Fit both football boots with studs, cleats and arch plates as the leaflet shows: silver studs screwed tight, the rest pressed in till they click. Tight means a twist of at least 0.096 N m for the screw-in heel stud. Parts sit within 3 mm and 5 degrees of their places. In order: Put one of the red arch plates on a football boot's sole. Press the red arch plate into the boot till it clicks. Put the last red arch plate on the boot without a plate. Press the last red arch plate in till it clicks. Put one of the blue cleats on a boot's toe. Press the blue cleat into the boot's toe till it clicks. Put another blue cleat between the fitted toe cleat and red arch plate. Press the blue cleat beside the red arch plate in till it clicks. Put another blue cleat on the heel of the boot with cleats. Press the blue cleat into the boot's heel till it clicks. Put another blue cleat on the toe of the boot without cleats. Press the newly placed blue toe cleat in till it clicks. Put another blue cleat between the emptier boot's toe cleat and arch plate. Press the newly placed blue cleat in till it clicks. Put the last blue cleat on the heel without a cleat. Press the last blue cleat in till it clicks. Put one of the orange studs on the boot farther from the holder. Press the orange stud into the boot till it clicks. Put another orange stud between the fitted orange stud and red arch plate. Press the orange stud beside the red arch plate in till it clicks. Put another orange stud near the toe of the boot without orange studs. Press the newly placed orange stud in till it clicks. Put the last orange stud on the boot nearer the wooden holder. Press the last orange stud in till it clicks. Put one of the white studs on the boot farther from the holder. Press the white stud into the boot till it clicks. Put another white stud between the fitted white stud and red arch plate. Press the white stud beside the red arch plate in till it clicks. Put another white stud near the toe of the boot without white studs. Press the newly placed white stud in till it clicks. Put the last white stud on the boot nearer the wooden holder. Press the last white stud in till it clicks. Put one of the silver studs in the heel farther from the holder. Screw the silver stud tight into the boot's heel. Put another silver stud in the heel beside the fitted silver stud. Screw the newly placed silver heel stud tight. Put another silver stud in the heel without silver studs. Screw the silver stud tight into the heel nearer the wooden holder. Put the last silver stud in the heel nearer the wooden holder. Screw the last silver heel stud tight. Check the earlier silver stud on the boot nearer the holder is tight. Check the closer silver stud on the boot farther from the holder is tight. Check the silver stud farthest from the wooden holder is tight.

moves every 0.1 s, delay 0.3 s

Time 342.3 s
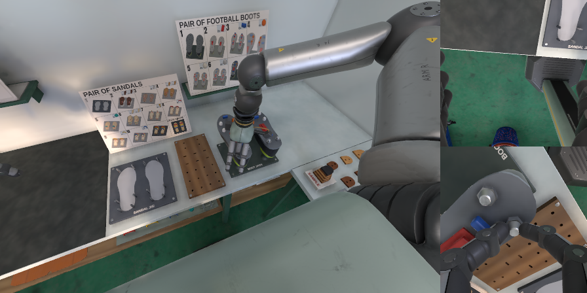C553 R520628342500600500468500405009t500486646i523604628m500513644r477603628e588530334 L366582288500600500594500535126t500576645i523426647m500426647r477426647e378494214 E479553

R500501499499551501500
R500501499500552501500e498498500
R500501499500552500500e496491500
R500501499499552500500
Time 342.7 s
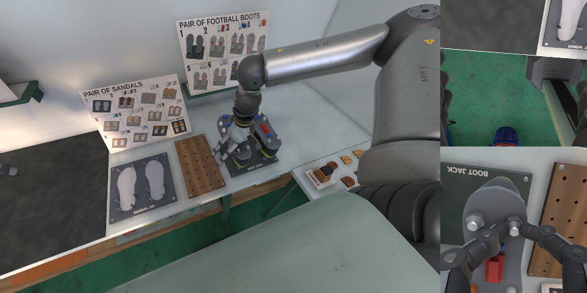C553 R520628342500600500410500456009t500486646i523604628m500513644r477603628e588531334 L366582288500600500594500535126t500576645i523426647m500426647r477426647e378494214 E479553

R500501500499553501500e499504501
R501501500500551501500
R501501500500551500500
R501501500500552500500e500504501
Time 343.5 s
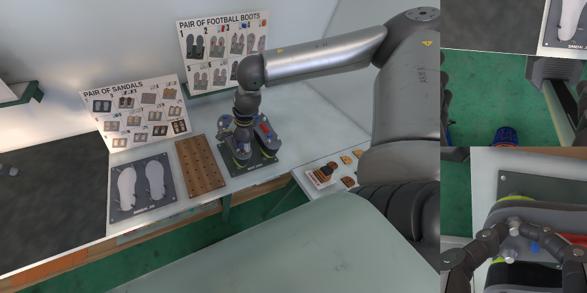C553 R520628342501600500454500589009t500486646i523604628m500513644r477603628e588532334 L366582288500600500594500535126t500576645i523426647m500426647r477426647e378494214 E479553

hold
Rt500499499m500494497
Rt500499500m500498499
R501498500m500501500
R501496499500497500500
R501497499501478500500t500499500m500502500
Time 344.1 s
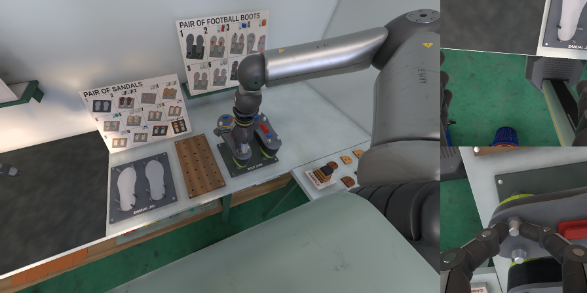C553 R520628342500600500471500596009t500486646i523604628m500513644r477603628e589533334 L366582288500600500594500535126t500576645i523426647m500426647r477426647e378494214 E479553

R501498499501457500500e497494500
R501499499501448500500t500494499m500506501
R500499500501447500500t500493499i500499501m500508502r500499501
R501500499500446500500e495496500
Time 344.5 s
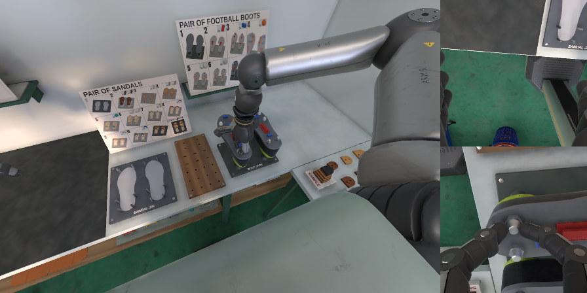C553 R520627342500600500458500591011t500485646i523604628m500513644r477603628e589532334 L366582288500600500594500535126t500576645i523426647m500426647r477426647e378494214 E479553

R501499500500446500500t500497500m500504502
R501499500501447500500m500500501
R500499499501447500500e496494500
R500500499501446500500
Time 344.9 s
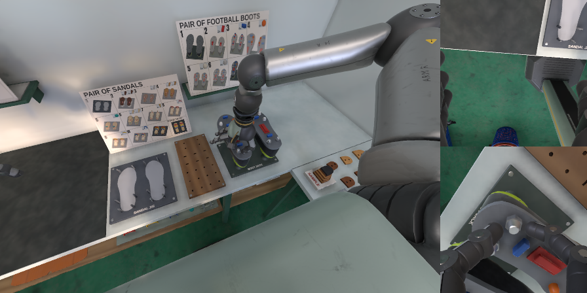C553 R520628342500600500405500532023t500479645i523603628m500520645r477603629e588530334 L366582288500600500594500535126t500576645i523426647m500426647r477426647e378495214 E479553

R501500499501446500500
R501499499500447500500e497494499
R501499499500447500500
R501499499501446500500
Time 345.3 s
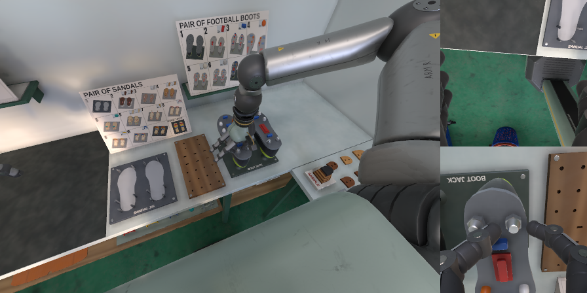C553 R520628342500600500412500453025t500478645i523603629m500521646r477603629e588528333 L366582288500600500594500535126t500576645i523426647m500426647r477426647e378495214 E479553

R501499499501447500500e496495500
R500500500501447500500
R500500500501446500500
R501500500501447500500t500499500e496494499
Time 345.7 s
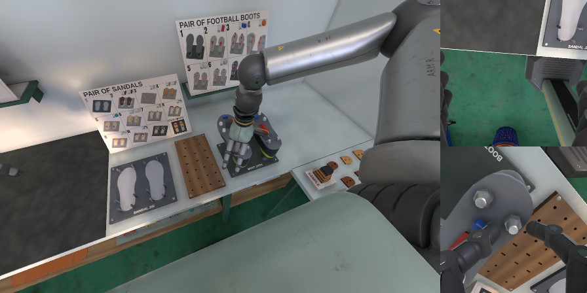C553 R520627342500600500474500403024t500479645i523603629m500520646r477603629e587526333 L366582288500600500594500535126t500576645i523426647m500426647r477426647e378494214 E479553

R501500499500447500500
R500499498500447500500
R501499499501446500500e499503501
R501499499501447500500
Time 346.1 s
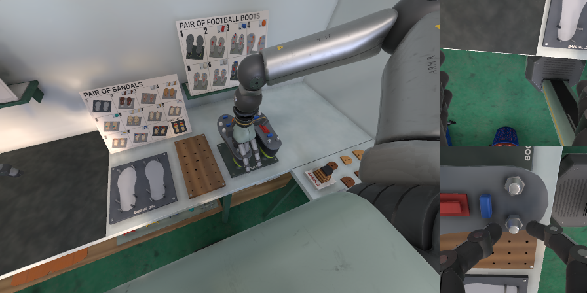C553 R520628342500600500552500415024t500479645i523603629m500520646r477603629e586523332 L366582288500600500594500535126t500576645i523426647m500426647r477426647e378495214 E479553

R502500499501447500500
R501499499501447500500
R501499499500446500500
R500499499500447500500e500504502
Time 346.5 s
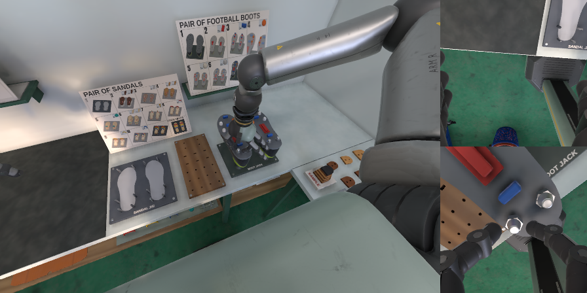C553 R520627342500600500595500470024t500478645i523603629m500520646r477603629e586523332 L367582288500600500594500535126t500576645i523426647m500426647r477426647e378494214 E479553

R500499499501447500500
R501500499501447500500
R501500499500449500500
R501502499500462500500
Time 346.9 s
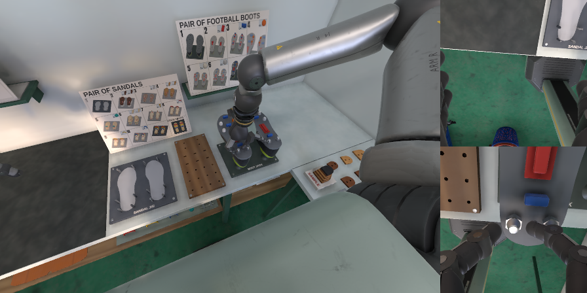C553 R520627342500600500582500558024t500478645i523603629m500520646r477603629e586523332 L366582288500600500594500535126t500576645i523426647m500426647r477426647e378494214 E479553

R501504500500475500500
R501503500500488500500
hold
R500500499m500502501
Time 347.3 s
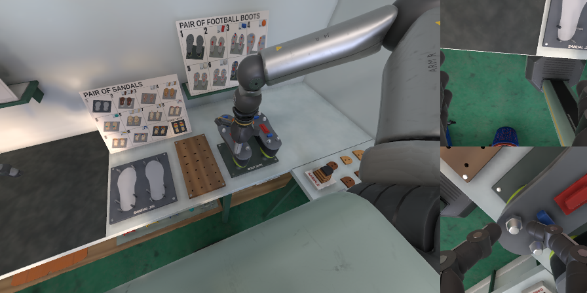C553 R520628342500600500523500597024t500478645i523603629m500520646r477603629e585523332 L366582288500600500594500535126t500576645i523426647m500426647r477426647e378495214 E479553

hold
Rt500507500i500501499m500498501r500501499
Rm500486495
hold
hold
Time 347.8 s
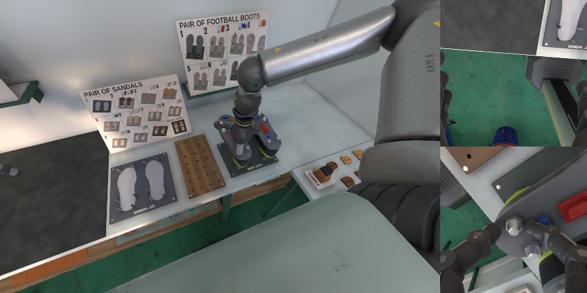C553 R520629342500600500513500599023t500478645i523603629m500518646r477603629e585523333 L366582288500600500594500535126t500576645i523426647m500426647r477426647e378495214 E479553

Rt500502500m500492497
Rt500504500m500492497
Rt500505499
Rt500506498
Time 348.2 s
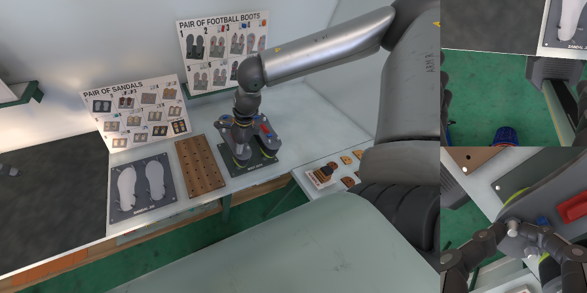C553 R520629342500600500513500599010t500484645i523604628m500512644r477603628e585523332 L366582288500600500594500535126t500576645i523426647m500426647r477426647e378494214 E479553

Rt500506498
Rt500506497
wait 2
R501500499500521500500e499499500
R501500499500543500500
R501500499500551500500
R501500499500552500500
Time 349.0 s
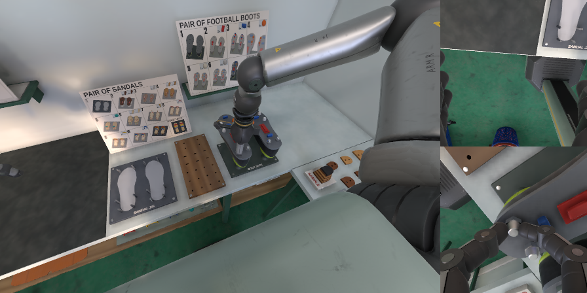C553 R520629342500600500517500598008t500486645i523604628m500512644r477603628e585523332 L366582288500600500594500535126t500576645i523426647m500426647r477426647e378495214 E479553

R501500499500552500500
R501500499500551500500e500505502
R501500499499551500500
R501500499499551501500e501505501
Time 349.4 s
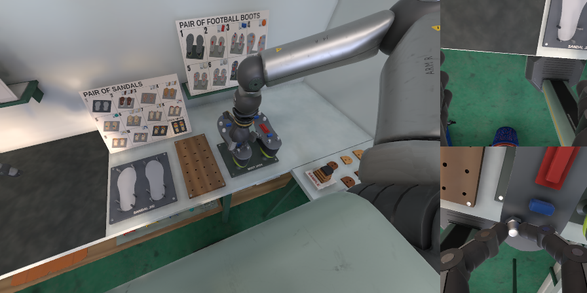C553 R520628342500600500581500559008t500486645i523604628m500512644r477603628e586525333 L366582288500600500594500535126t500576645i523426647m500426647r477426647e378494214 E479553

R501500499500551501500
R501500499500551500500
R501500499499552500500e499504501
R500500499499551500500
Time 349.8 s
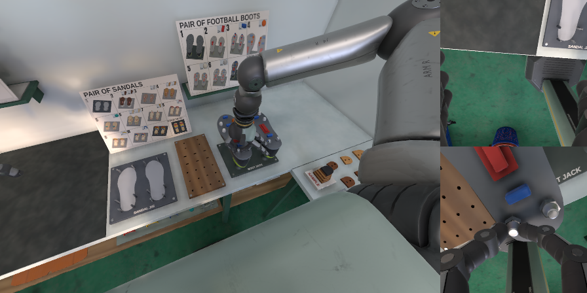C553 R520629342500600499600500494008t500486645i523604628m500512644r477603628e587527333 L367582288500600500594500535126t500576645i523426647m500426647r477426647e378495214 E479553

R500500499500550500500
R501500499500551500500
R501500500500551500500e499503501
R501500500499550500500
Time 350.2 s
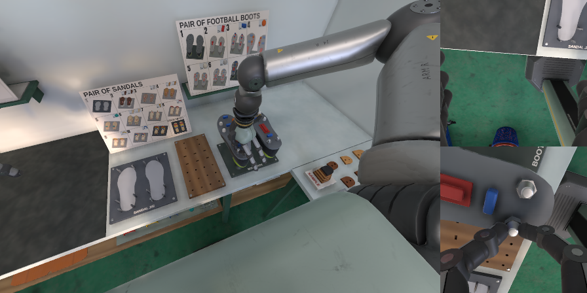C553 R520629342500600500559500420008t500486645i523604628m500511644r477603628e588529334 L366582288500600500594500535126t500576645i523426647m500426647r477426647e378495214 E479553

R501500499499551500500
R501500499500551500500e499501501
R501500500500551500500e496492500
R501500500500550500500
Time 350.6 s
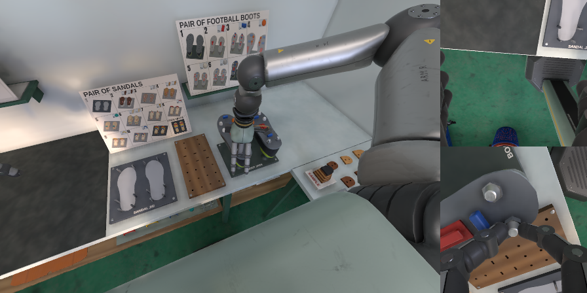C553 R520628342500600500495500400008t500486645i523604628m500511644r477603628e588531334 L366582288500600500594500535126t500576645i523426647m500426647r477426647e378494214 E479553

R501500499500551500500e499502501
R501500499499552501500
R501500499499551501500
R501500499500550500500e498500501
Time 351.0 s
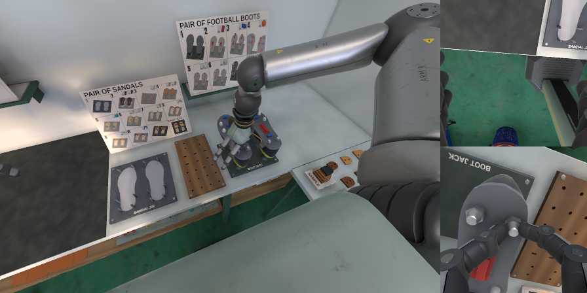C553 R520629342500600500420500440008t500486644i523604628m500512644r477603628e588531334 L367582288500600500594500535126t500576645i523426647m500426647r477426647e378495214 E479553

R501500499500552500500e495490499
R501500499499551500500
R501500499499551500500
R501500499500551500500e500505502
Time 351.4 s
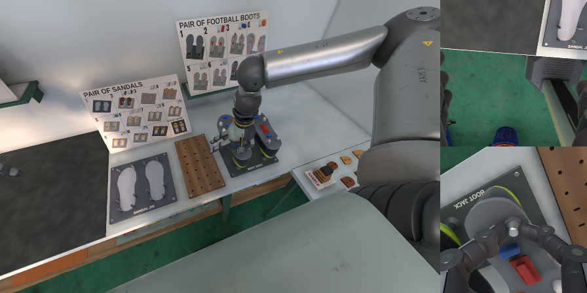C553 R520629342500600500400500504008t500486644i523604628m500512644r477603628e588532334 L366582288500600500594500535126t500576645i523426647m500426647r477426647e378495214 E479553

R501500499500551500500
R501500499500547500500e501502501
R501500499500530500500
hold
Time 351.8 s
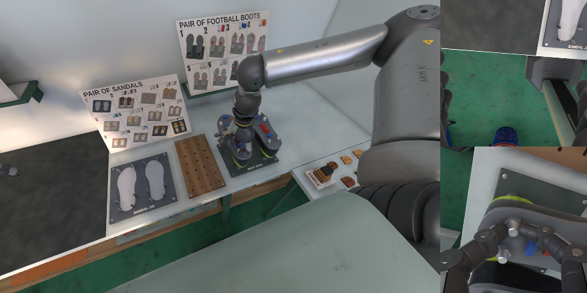C553 R520629342500600500439500580008t500486644i523604628m500512644r477603628e588531334 L366582288500600500594500535126t500576645i523426647m500426647r477426647e378494214 E479553

hold
hold
Rt500499500m500496498
Rt500499500m500499500
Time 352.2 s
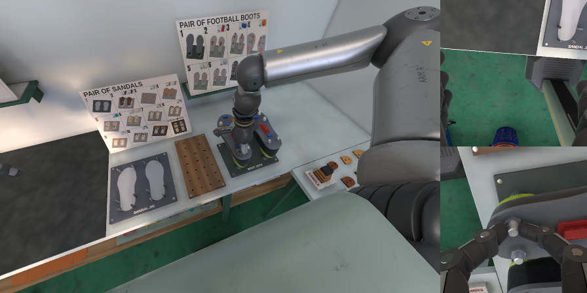C553 R520629342501600500472500596008t500486644i523604628m500511644r477603628e588532334 L366582288500600500594500535126t500576645i523426647m500426647r477426647e378494214 E479553

R501497499m500501500
R501495499500497501500
R501496499500478501500t500499500m500501500
R501498499500457500500t500498500m500501500
R501500499501448500500t500496500m500503500e496494500
R500500500501447500500t500497500
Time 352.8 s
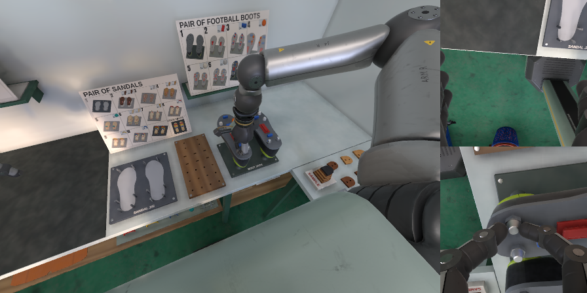C553 R520628342500600500465500594010t500485645i523604628m500513644r477603628e589531334 L366582288500600500594500535126t500576645i523426647m500426647r477426647e378494214 E479553

R500499500501446500500t500497500m500503500
R501499499500446500500t500497500i500499501m500503501e497494499
R501499499500446500500t500497500m500503502r500499501
R501499499501446500500m500503502
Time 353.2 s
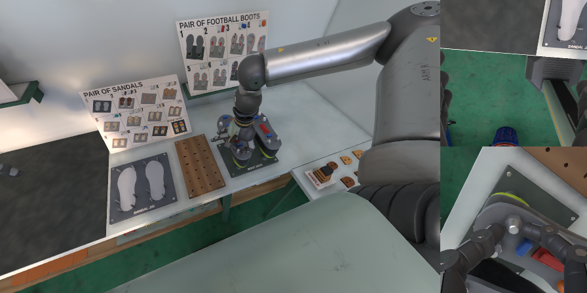C553 R520628342500600500409500543016t500482645i523604628m500515644r477603628e588530334 L366582288500600500594500535126t500576645i523426647m500426647r477426647e378495214 E479553

R501499499501447500500
R501500499501447500500e496494500
R500500499501446500500m500501500
R501499500501447500500
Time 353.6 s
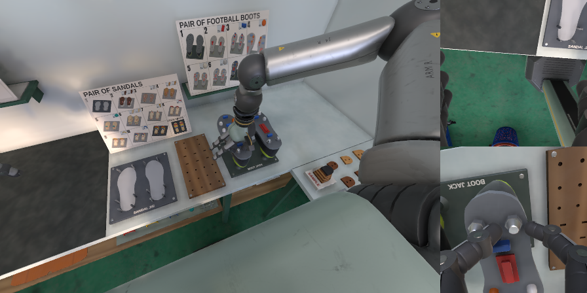C553 R520627342500600500407500463022t500479645i523603629m500519646r477603629e588528333 L366582288500600500594500535126t500576645i523426647m500426647r477426647e378494214 E479553

R501499500500447500500e496495499
R501499499500447500500
R500499499501447500500
R500500499501447500500e495494500
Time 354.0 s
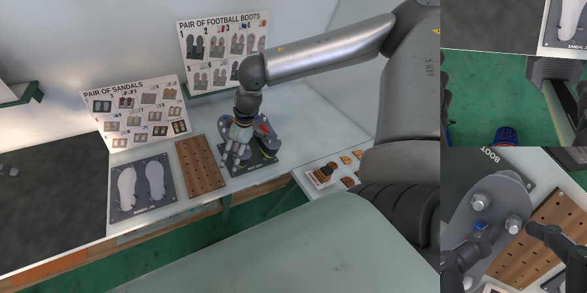C553 R520628342500600500465500406023t500479645i523603629m500520646r477603629e587526333 L367582288500600500594500535126t500576645i523426647m500426647r477426647e378495214 E479553

R500500500501446500500
R501500499501446500500e498500501
R501499499501447500500e501504501
R501499499500447500500
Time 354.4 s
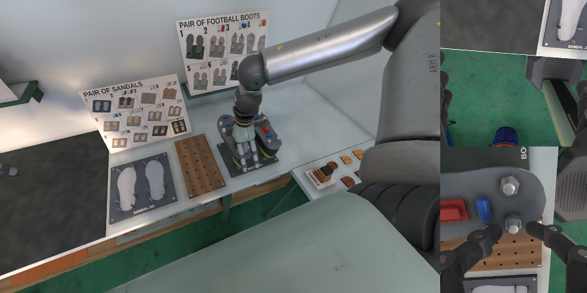C553 R520627342500600500534500406023t500479644i523603629m500520646r477603629e586523332 L366582288500600500594500535126t500576645i523426647m500426647r477426647e378494214 E479553

R501500499500446500500
R501499499501446500500
R501499499501447500500
R501499499501447500500e500503501
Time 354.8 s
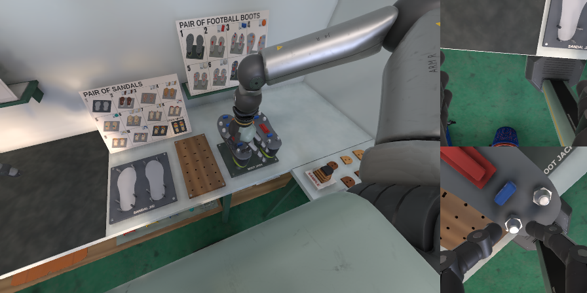C553 R520627342500600499596500470023t500479645i523603629m500520646r477603629e586523332 L366582288500600500594500535126t500576645i523426647m500426647r477426647e378494214 E479553

R501499499501446500500
R501500499500447500500
R501500499500446500500
R501500499501449500500
